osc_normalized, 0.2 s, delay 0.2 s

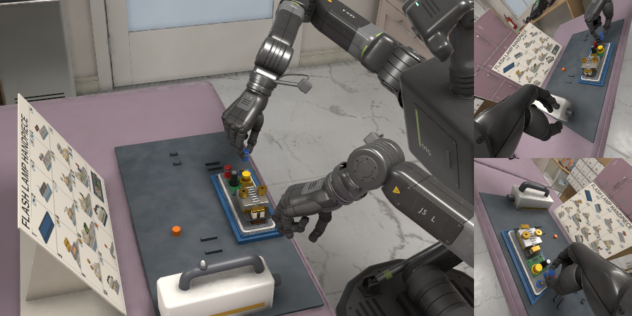R 501 -202 114, 0 1 -100, 86 50 0, 2, tips 15 35 124, 16 60 125, 7 44 64, -10 41 57, -21 41 52. L 522 145 182, 0 1 -100, -76 65 1, 25, tips 15 -27 124, 24 -67 125, 6 -67 125, -10 -40 66, -22 -39 59. Camera 922 867 950, -28 -75 -60, -94 33 3

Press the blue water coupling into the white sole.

[-0.002, -0.003, -0.013, 0.000, 0.000, 0.000, 1.00, 0.000, 0.000, 0.000, 0.000, 0.000, 0.000, 0.000, 0.000, 0.000, 0.002, 0.009, -0.009, -0.005, 0.004, -0.006, 0.002, 0.001, -0.002, 0.000, 0.000, 0.000, 0.48, 0.000, 0.000, 0.000, 0.000, 0.000, 0.000, 0.000, 0.000, 0.000, 0.000, 0.000, 0.000, 0.000, 0.000, 0.000]
